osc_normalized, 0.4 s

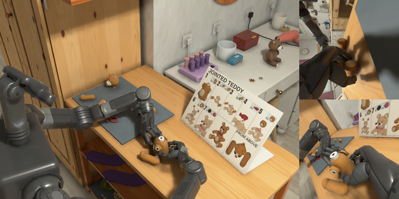R 548 15 44, -46 78 -42, 85 52 3, 28, tips 17 19 124, 15 78 126, 6 45 62, -10 43 56, -22 42 51. L 564 94 21, 37 -59 -71, 85 53 0, 48, tips 14 -15 124, 24 -77 125, 6 -78 126, -10 -41 61, -22 -40 55. Base. Camera 27 -764 1028, 40 69 -61, 86 -51 -1

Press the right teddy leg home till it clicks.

[0.000, 0.000, 0.000, 0.000, 0.000, 0.000, 0.73, 0.000, 0.000, 0.000, 0.000, 0.000, 0.000, 0.000, 0.000, 0.000, 0.000, 0.000, 0.000, 0.000, 0.000, 0.000, -0.042, 0.073, 0.087, -0.003, 0.009, 0.007, 0.02, 0.000, 0.000, 0.000, 0.000, 0.000, 0.000, 0.007, 0.001, 0.000, 0.000, -0.005, 0.012, -0.002, 0.004, 0.017, 0.000, 0.000, 0.000]
